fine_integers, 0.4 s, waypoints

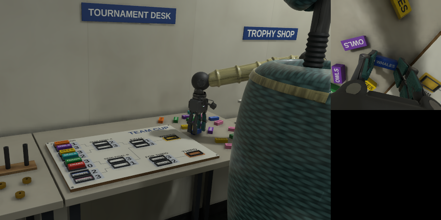R 695 -351 21, 0 0 -100, -12 99 0, 55. Base. Camera -266 729 545, 71 -64 -29, -66 -75 5
69480,-35060,2100,-1874,31334,40,5500,0,0,0

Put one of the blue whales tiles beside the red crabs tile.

69205,-31843,6249,-4160,31126,22,4416,-8,1,2
